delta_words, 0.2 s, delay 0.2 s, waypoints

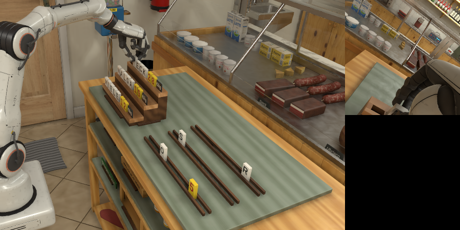R -126 597 1502, 16 98 9, 90 -19 39, 7, tips 21 51 176, 34 79 178, 9 81 177, -14 61 79, -31 60 72. Base. Camera 784, 3 51 86, 100 -6 0

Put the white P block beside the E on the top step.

R down 10 tipnear 1 close 7t501505498i499498499m500498499r500500500l501499500 B500500500
